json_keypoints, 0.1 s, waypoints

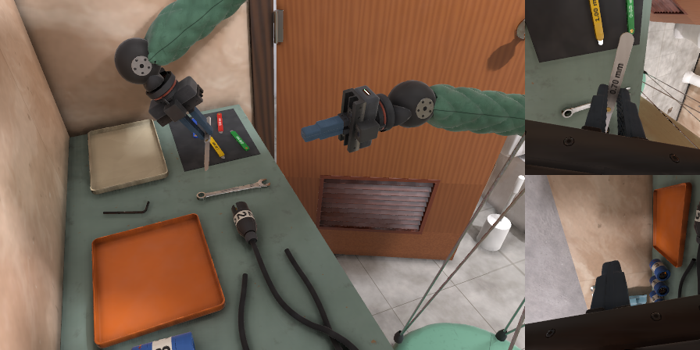R 312 412 220, 0 100 -7, 10 -7 -99, 0. L 548 560 117, -9 -51 -85, -25 -82 52, 13. Camera -216 677 612, 73 -24 -64, -34 -94 -3
{"right": {"points": [311.6, 292.1, 228.7, 310.8, 412.5, 230.0, 312.7, 411.1, 210.2]}, "left": {"points": [559.1, 621.4, 219.7, 544.1, 546.3, 125.9, 552.3, 573.4, 108.7]}}

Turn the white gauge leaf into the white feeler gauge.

{"right": {"points": [311.8, 292.4, 228.5, 311.1, 412.8, 229.9, 313.0, 411.4, 210.0]}, "left": {"points": [545.7, 628.4, 222.1, 529.2, 545.9, 135.3, 536.2, 568.4, 117.6]}}
